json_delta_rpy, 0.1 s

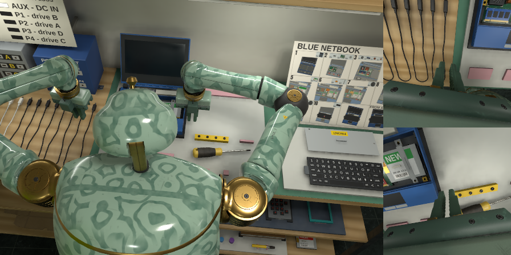R 485 -93 922, 1 1 -100, 0 -100 -1, 10. L 418 272 969, 6 -1 -100, -17 -99 0, 12. Base. Camera -246 -124 1842, 60 3 -80, 8 -100 3

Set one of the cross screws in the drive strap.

{"right": {"position": {"x": -6.3, "y": -7.7, "z": -3.8}}}
